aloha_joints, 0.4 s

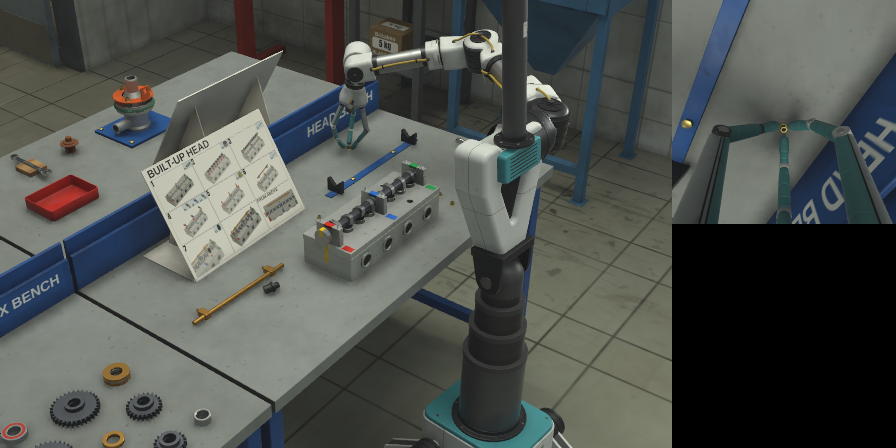R joints 103 36 -109 75 95 -71 33, 754 -270 18, 12 1 -99, 99 9 12, 18, tips 0 -15 200, 13 8 200, -13 8 200. Torso joints 279. Base. Camera -990 1597 1388, 58 -60 -54, -73 -69 -2
[1.797, 0.627, -1.908, 1.317, 1.664, -1.245, 0.581, 0.10, 0.000, -0.015, 0.200, 0.013, 0.008, 0.200, -0.013, 0.008, 0.200, 0.279, 0.000, 0.000, 0.000]

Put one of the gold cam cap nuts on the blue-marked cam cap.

[1.864, 0.635, -1.883, 1.327, 1.698, -1.320, 0.574, 0.11, 0.000, -0.016, 0.200, 0.013, 0.008, 0.200, -0.013, 0.007, 0.200, 0.279, 0.000, 0.000, 0.000]
